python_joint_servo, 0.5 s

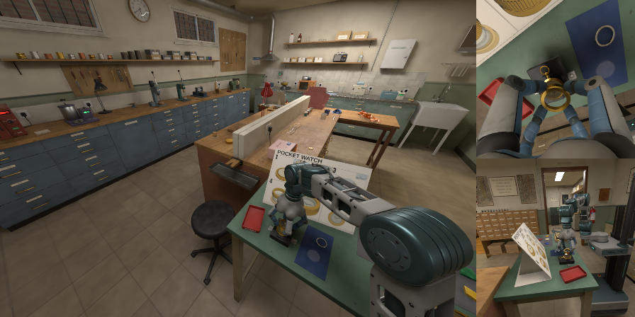R joints -2 -51 18 93 0 69 -151, 460 323 83, 0 0 -100, -91 -42 0, 51, tips 0 -35 157, 34 0 157, 0 35 157, -35 0 157. Torso joints 543. Base. Camera 10 219 658, 67 53 -52, 62 -78 0
arm.servo_j([-0.033, -0.898, 0.310, 1.627, -0.009, 1.205, -2.634])
arm.gripper.move(0.051)
arm.move_thumb(0.000, -0.035, 0.157)
arm.move_index(0.034, 0.000, 0.157)
arm.move_middle(0.000, 0.035, 0.157)
arm.move_ring(-0.035, 0.000, 0.157)
torso.move(0.543)
base.move(0.000, 0.000, 0.000)

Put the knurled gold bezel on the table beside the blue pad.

arm.servo_j([0.116, -0.920, 0.075, 1.909, -0.001, 1.155, -2.018])
arm.gripper.move(0.036)
arm.move_thumb(0.000, -0.028, 0.155)
arm.move_index(0.021, 0.000, 0.153)
arm.move_middle(0.000, 0.025, 0.154)
arm.move_ring(-0.024, 0.000, 0.153)
